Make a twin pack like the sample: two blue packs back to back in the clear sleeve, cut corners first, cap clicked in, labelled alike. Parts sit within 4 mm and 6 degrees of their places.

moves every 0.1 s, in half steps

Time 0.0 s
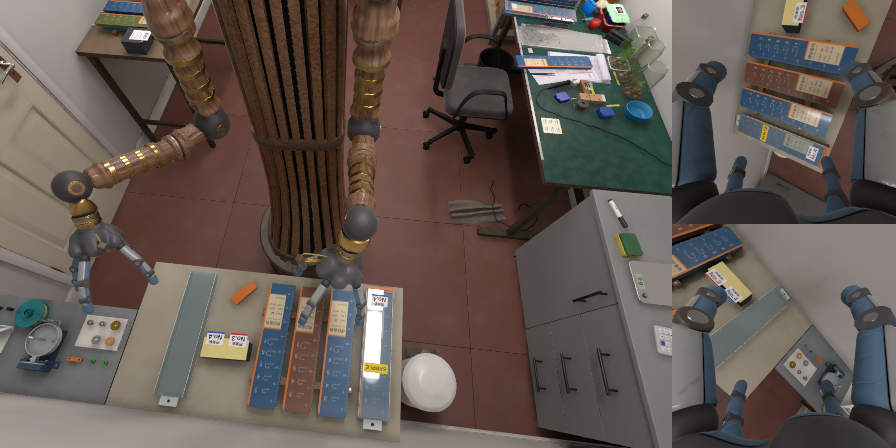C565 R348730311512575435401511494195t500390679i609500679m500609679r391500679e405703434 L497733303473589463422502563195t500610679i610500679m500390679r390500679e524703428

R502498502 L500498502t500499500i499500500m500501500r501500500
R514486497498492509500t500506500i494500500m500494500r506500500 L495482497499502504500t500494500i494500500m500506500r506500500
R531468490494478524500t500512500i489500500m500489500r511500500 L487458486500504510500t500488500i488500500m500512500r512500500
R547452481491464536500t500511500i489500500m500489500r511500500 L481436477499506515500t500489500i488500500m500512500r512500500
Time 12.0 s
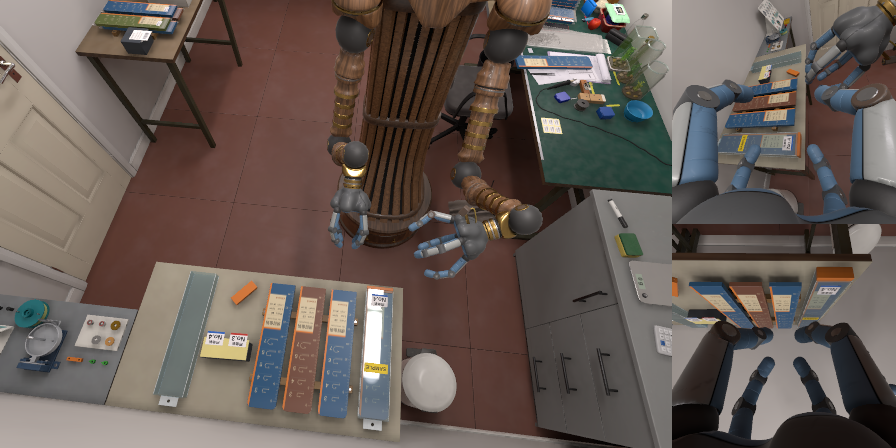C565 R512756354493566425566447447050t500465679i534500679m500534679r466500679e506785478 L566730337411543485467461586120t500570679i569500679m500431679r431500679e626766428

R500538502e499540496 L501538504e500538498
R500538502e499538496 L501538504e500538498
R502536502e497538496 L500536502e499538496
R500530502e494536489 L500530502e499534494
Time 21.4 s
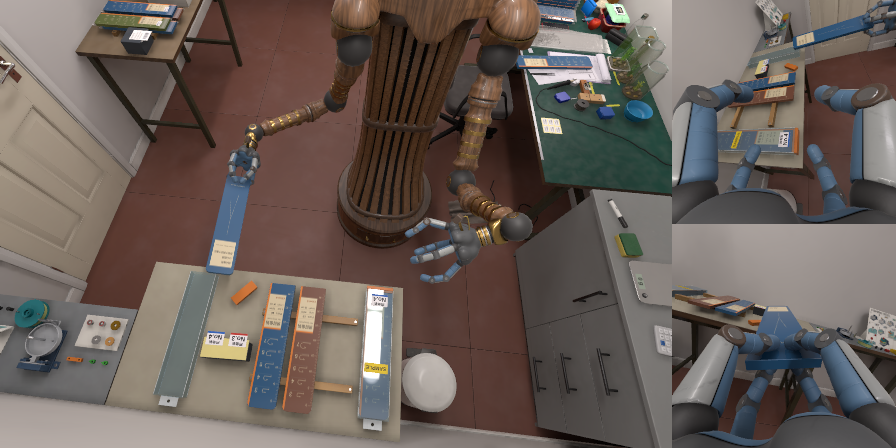C565 R403788431490490401412548504022t500478674i517497675m498520674r480501674e502793551 L566742337411543485467461586120t500570679i569500679m500431679r431500679e626778427

R444544570498498468500
R448550567499498472500
R455546560499498476500
R461540552500500482500i488514493
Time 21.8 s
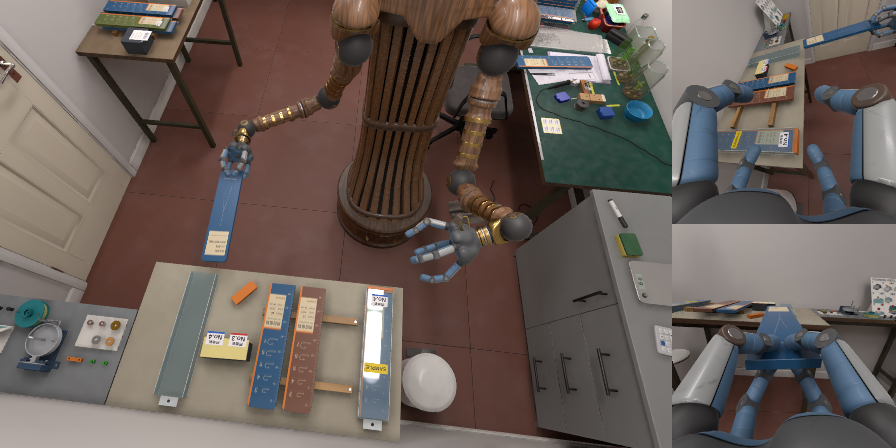C565 R390800447490492401427568502022t500478674i517497675m498520674r480501674e494791553 L566742337411543485467461586120t500570679i569500679m500431679r431500679e626778427

R476524535502500489500i489513493m511492495r508489495
R492506514501500496500t500499500i493511496m509497498r503490498
Ri492511495r504490498
Rm509498499r503491498
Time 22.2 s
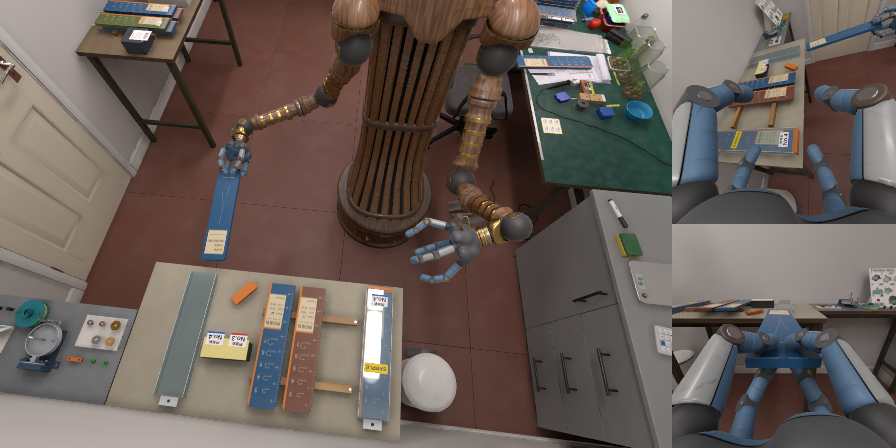C565 R387802450490493401429571502025t500476675i518497675m498521674r480501675e492789554 L566742337411543485467461586120t500570679i569500679m500431679r431500679e626778427

Rt500502499i489511494m509496498r504491498
Rt500504498i487511492m509494497r506492496
R504498501t500506497i485511491m509492496r508492495
hold
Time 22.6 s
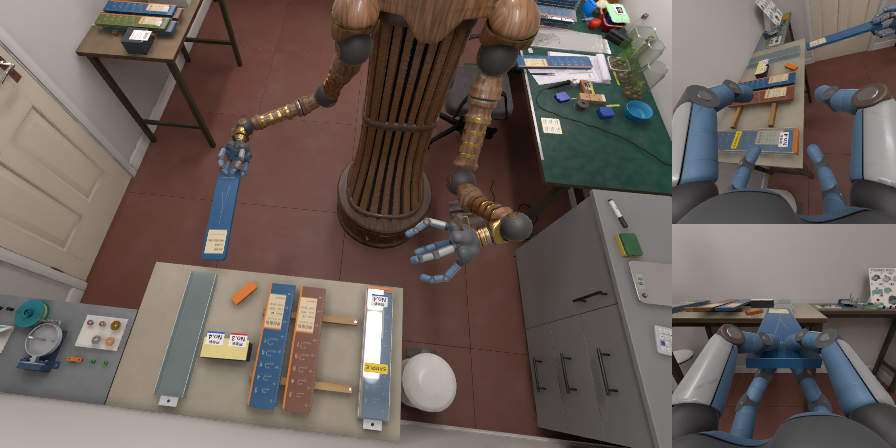C565 R388802450490493401429571503024t500477674i518498675m498521674r480501674e492789554 L566742337411543485467461586120t500570679i569500679m500431679r431500679e626778427

Rm510491495
hold
hold
R502518487496504503500
R501538473495510507500
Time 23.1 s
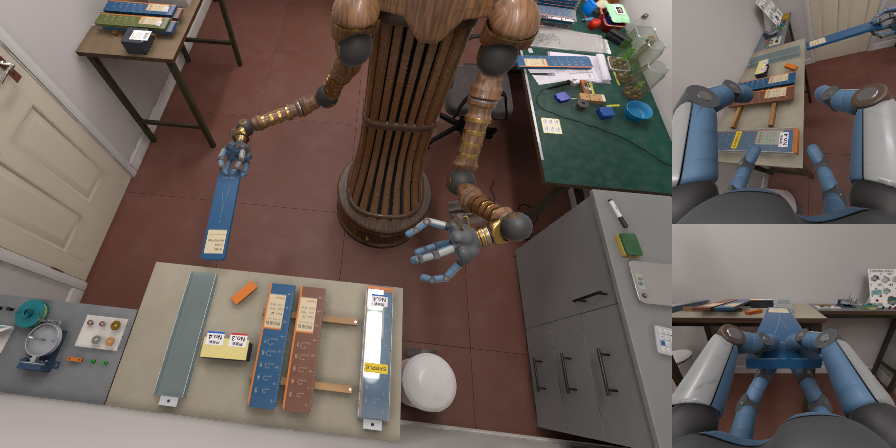C565 R388804449489493401429570503024t500477674i518498675m498521674r480501674e493790553 L566742337411543485467461586120t500570679i569500679m500431679r431500679e626778427

R499540464497510507500
R497530462497508507500
R496516460
R497504456e487504484
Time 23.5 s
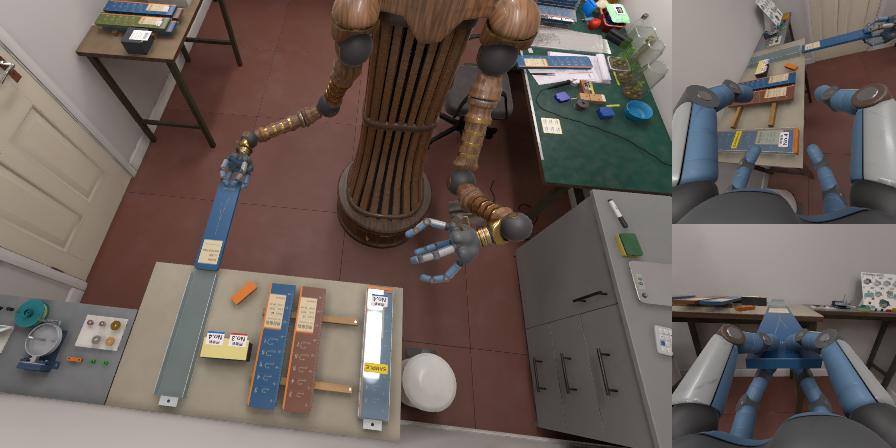C565 R387811442484490402426567506024t500477674i518498675m498521674r480501674e494794543 L566742337411543485467461586120t500570679i569500679m500431679r431500679e626778427

R497500454r507492496e483502487
R498500449i485511490m511491495e484502479
R495500432e479502467
R494500418i485511491
